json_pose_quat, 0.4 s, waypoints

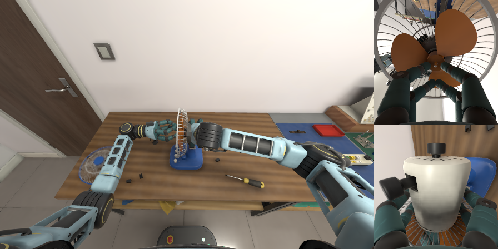R 498 -34 233, 65 13 -75, -76 1 -66, 81, tips 19 -47 131, 19 51 131, -19 50 132, -19 -47 132. L 506 53 248, -1 -100 9, 99 -2 -14, 17, tips 18 17 132, 19 -17 132, -19 -6 128, -19 6 128. Base. Head 0 47. Camera 134 2 681, 68 0 -73, 0 -100 0
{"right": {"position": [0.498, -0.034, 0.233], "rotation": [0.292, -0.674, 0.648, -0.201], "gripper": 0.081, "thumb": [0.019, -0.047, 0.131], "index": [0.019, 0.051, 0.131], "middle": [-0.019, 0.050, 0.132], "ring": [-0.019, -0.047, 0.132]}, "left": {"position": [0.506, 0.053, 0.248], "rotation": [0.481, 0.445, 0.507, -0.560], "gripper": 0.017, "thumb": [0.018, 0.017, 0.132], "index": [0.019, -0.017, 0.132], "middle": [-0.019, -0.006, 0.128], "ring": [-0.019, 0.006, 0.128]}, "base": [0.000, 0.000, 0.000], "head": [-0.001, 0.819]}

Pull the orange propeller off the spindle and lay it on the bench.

{"right": {"position": [0.498, -0.035, 0.233], "rotation": [0.293, -0.674, 0.647, -0.201], "gripper": 0.067, "thumb": [0.018, -0.004, 0.122], "index": [0.018, -0.016, 0.107], "middle": [-0.020, -0.014, 0.111], "ring": [-0.020, 0.016, 0.107]}, "left": {"position": [0.513, 0.052, 0.245], "rotation": [0.361, 0.323, 0.599, -0.637], "gripper": 0.001, "thumb": [0.019, -0.009, 0.118], "index": [0.019, 0.019, 0.109], "middle": [-0.019, 0.016, 0.113], "ring": [-0.019, -0.016, 0.113]}, "base": [0.001, 0.001, 0.000]}
